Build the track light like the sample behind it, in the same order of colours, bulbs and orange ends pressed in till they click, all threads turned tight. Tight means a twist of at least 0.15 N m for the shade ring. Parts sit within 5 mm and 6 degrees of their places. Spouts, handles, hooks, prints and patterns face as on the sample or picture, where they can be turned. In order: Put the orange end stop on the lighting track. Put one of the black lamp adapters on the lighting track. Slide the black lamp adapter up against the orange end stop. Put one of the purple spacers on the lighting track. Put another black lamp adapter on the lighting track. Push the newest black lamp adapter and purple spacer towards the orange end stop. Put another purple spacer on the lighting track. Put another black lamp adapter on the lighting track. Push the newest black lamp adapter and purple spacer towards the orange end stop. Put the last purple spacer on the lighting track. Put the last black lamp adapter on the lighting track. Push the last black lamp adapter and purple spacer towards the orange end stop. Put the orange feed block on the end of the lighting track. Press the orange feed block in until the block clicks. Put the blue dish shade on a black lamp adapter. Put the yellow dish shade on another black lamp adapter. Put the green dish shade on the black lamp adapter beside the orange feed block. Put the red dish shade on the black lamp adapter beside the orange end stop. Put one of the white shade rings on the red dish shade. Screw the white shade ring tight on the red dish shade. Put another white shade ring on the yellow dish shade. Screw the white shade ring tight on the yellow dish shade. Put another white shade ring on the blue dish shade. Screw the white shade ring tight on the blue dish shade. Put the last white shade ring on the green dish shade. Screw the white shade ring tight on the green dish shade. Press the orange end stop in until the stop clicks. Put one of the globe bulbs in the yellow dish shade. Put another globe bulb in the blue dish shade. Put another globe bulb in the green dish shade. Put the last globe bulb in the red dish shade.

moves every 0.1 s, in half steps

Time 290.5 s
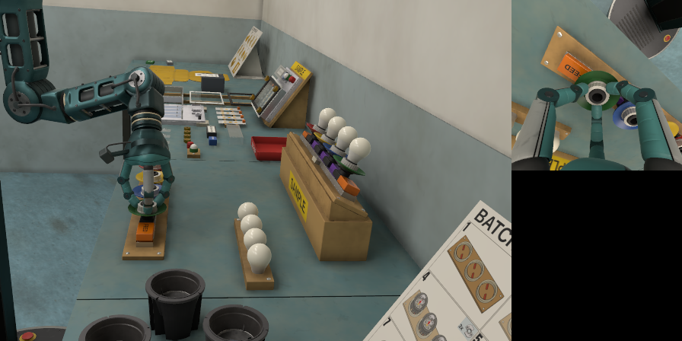C520 R451608495500600500474500597032t500477652i522512652m478513652e383564523

hold
hold
hold
hold
R500500500500520500500t500514494i483490492m518489491
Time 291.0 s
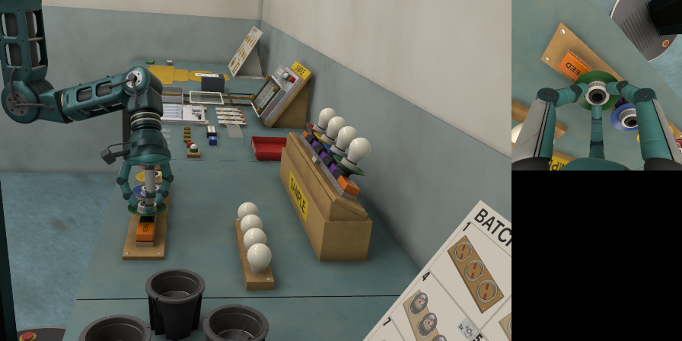C520 R451608495500600500468500595032t500477652i522512652m478513652e382564523

R500500500500540500500m518489491
R500502500500550500500i482490491m519489490
R500502500500550500500t500517493i480489490m521487489
R500500500500496500500t500519491i478487488m523486487
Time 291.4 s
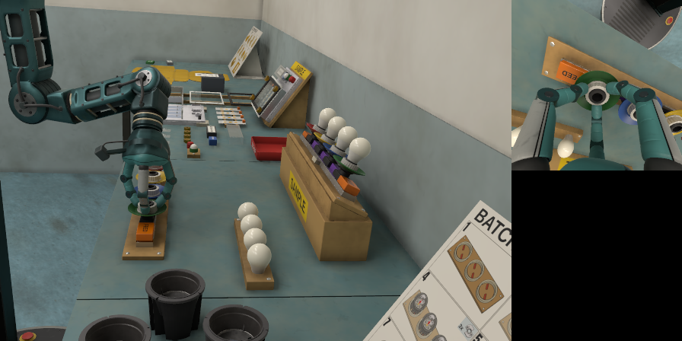C520 R451608495500600500498500600033t500477652i522513652m478513652e386564522

Rm523486487
Rm523486487
Rm523486487
hold
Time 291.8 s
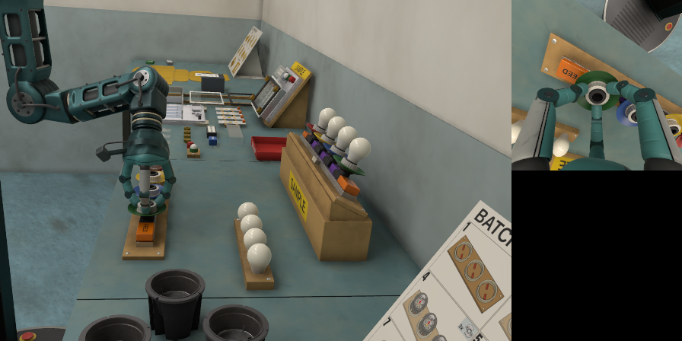C520 R451608495500600500488500599032t500477652i522513652m478513652e385564523

Rt500516493i480489490m520488490
Rt500507498i491495497m509495497
Rt500499500i500500501m499500500
R500500500500502500500t500499500i501501500
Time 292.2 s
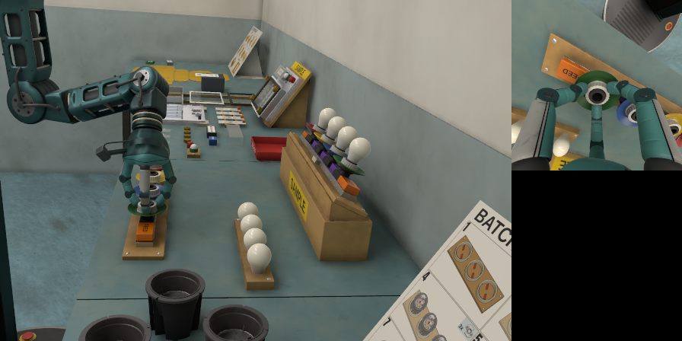C520 R451607495500600500488500599035t500475653i523513653m477513653e385564523

Rt500498500i501501500m499501500
Rt500498499i502501499m499501499
R500500500500502500500t500495499i504502499m497502499
R500486500t500490500i509505500m492505500
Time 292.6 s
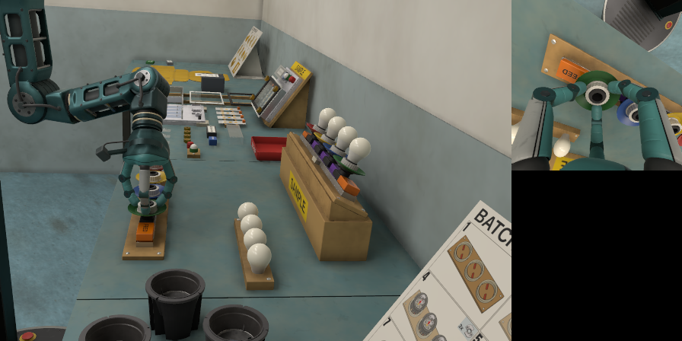C520 R451607495500600500490500599042t500471652i526515652m475515652e385564523

R500468502500500500500i507504500m493504500
R495460520498492500500
R488464545496482499500
R479474576490464501500
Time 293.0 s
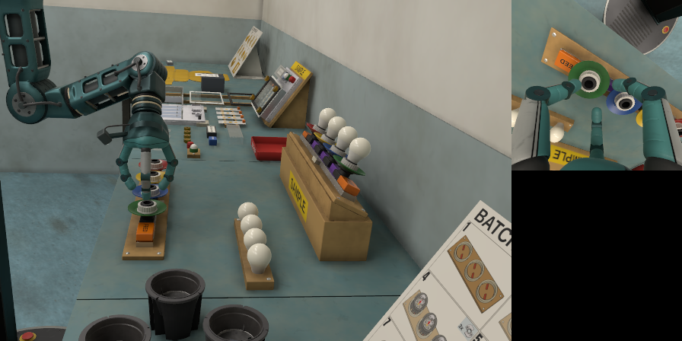C520 R449600502501600497481503598056t500464652i532518652m469518652e384564523

R474484601484444502500
R469492619479430503500
R468498625479424507500
R468500629478420511500
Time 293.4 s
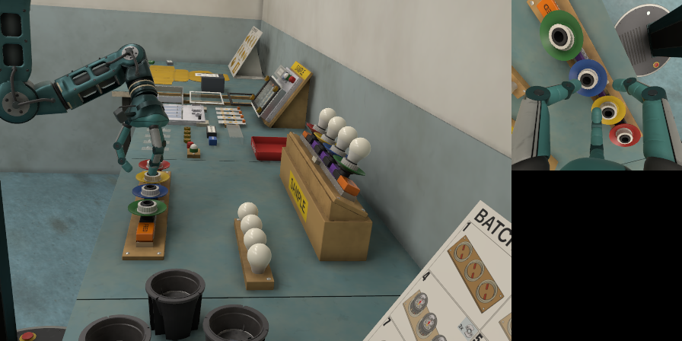C520 R443598526502598482435515574056t500464653i532518652m469518652e375564521

R468502631478420513500
R467504633477422517500
R465504632477424521500
R466506629477426523500
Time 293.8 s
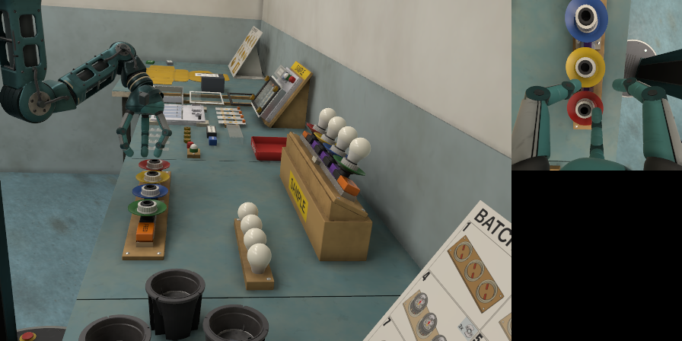C520 R437598553505594466404514525056t500464653i532518652m469518652e381564523

R469510623476430525500
R473516605483444522500
R478522586490464517500
R486522557495480509500
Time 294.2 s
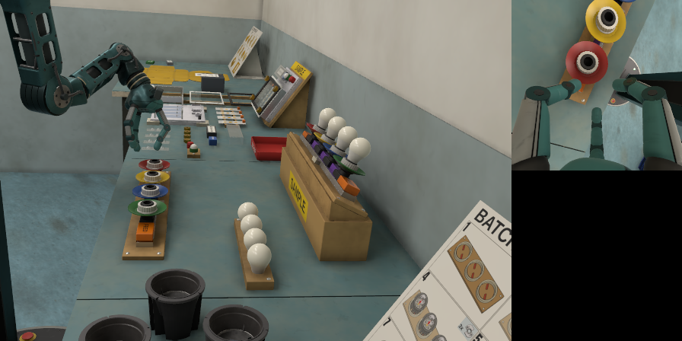C520 R432602574506590456401501489056t500464653i532518652m468518652e386563536

R494518527
R499512508
hold
hold
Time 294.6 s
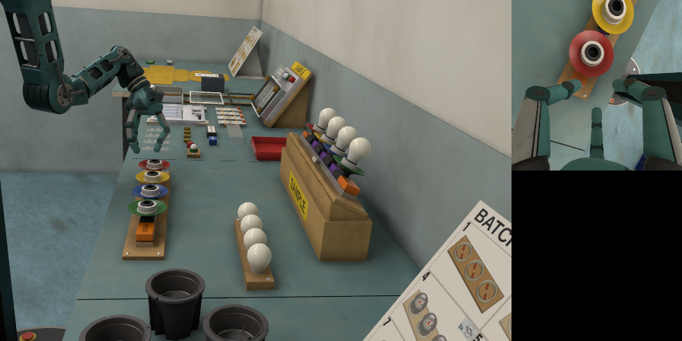C520 R431604576506590456401500487056t500464653i532518652m468518652e387563538

R501516492
R502532484
R503540478
R503540478
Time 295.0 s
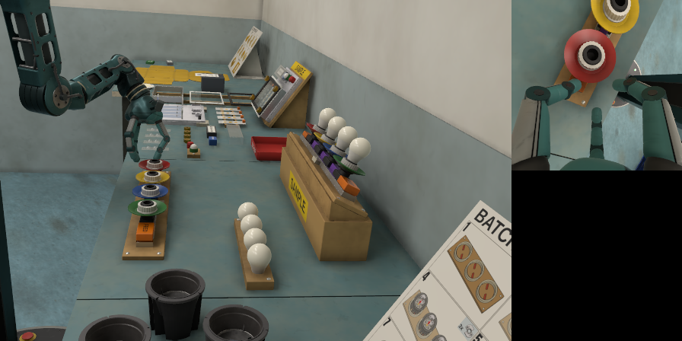C520 R432610572506590456401500487056t500464653i532518652m468518652e386563535

R502534486
R501524494
R500518498
R498524498
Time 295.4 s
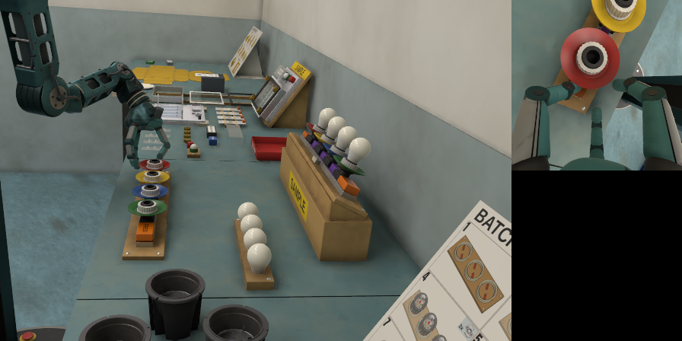C520 R432614571508590457401502487055t500465651i532518652m468518652e385563533

Rt500498501
Rt500497502
hold
Rt500496502
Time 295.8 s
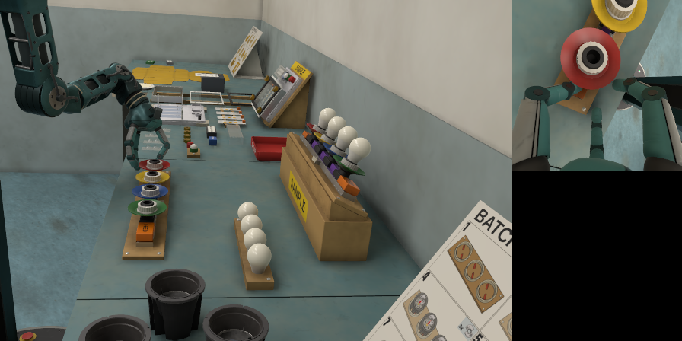C520 R433614571509590457401504487054t500466651i532518652m468518652e385563533

R496516499t500491503i503502500m497502500
R496506499t500490503
R498492502t500489503
R501476508t500490502
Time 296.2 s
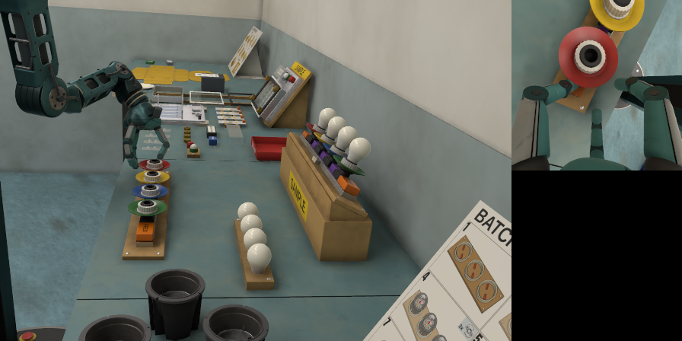C520 R432613571507590457401502487065t500457654i534520652m466520652e385563533

R500462516
R497456520t500502499
R497456520t500505499
R505462505t500505499
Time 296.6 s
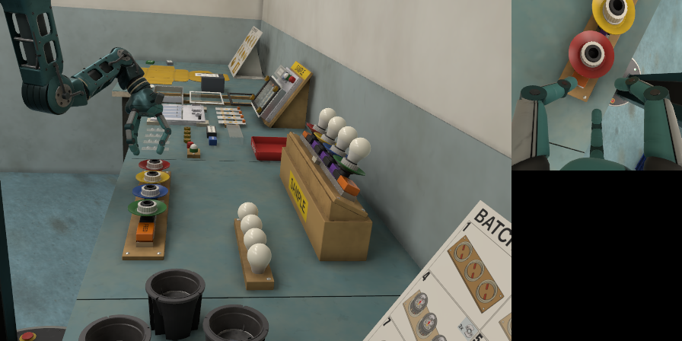C520 R432604575506590457401501487065t500458653i535520652m465520652e386563537

R518468486502502500500
R542474459506510499500
R563478438511516495500
R580484420515522492500
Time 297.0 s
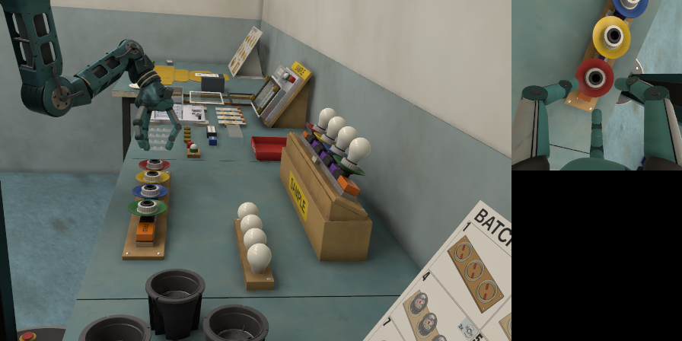C520 R442598566504592462400503495064t500460653i535520652m465520652e387563534

R587490413518526490500
R591494412518528490500
R591496412517528492500
R593496412517530492500
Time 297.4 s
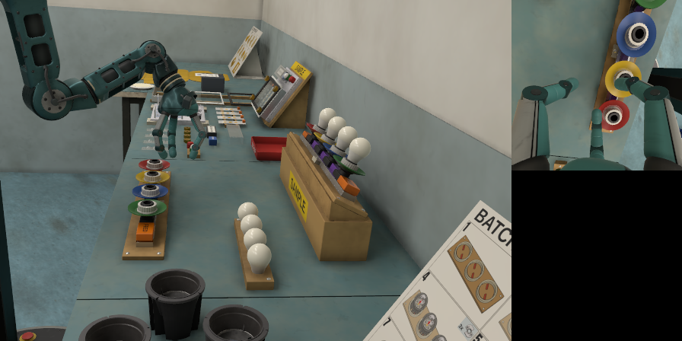C520 R460597547503596474402507517064t500460653i535520652m465520652e389563529

R593496410517530494500
R593496410517530494500
R593496412517530494500
R593496412517530496500
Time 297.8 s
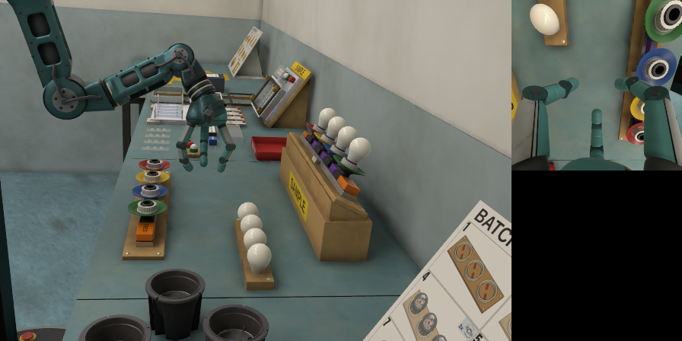C520 R479596528501599486408507539064t500460653i535520652m465520652e400562529

R593498412516530498500
R593500412516530498500
R589504415516528498500
R575512428512520500500
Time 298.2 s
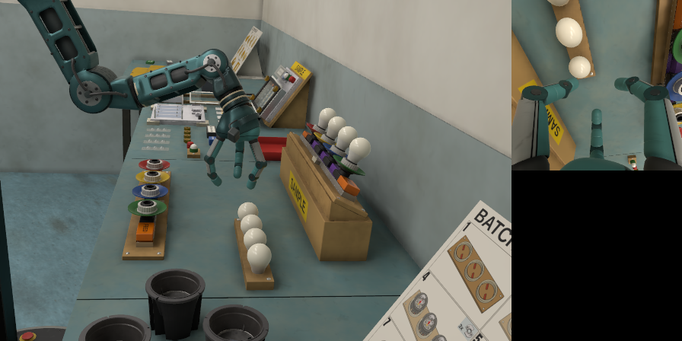C520 R498597509500600498419501558064t500460653i535520652m465520652e417556523

R558520444506512499500
R535520468
R516516488500502498500
R504510499
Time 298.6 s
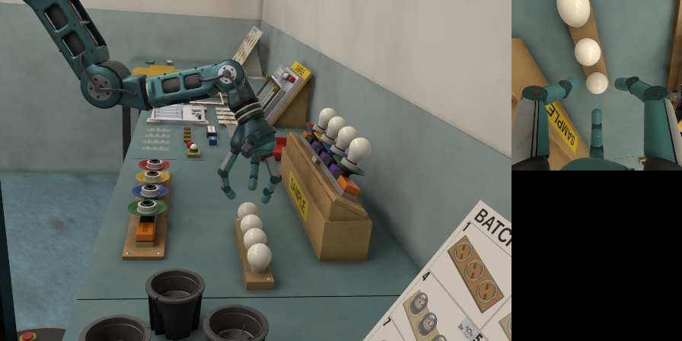C520 R504601503500600500421500561064t500460653i535520652m465520652e425552519

hold
hold
hold
hold
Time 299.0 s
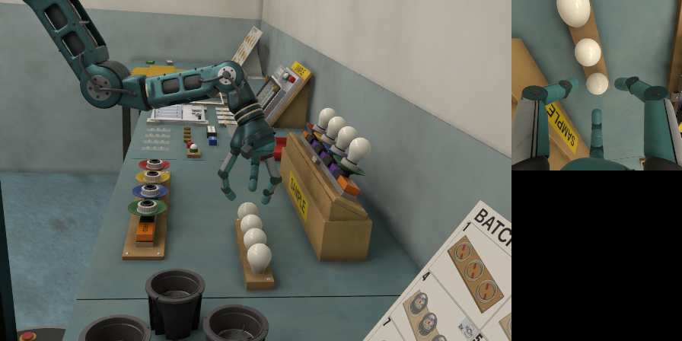C520 R504601503500600500421500561064t500460653i535520652m465520652e425552519

R500520502
R499538504500498500500
R497544504
R500538502
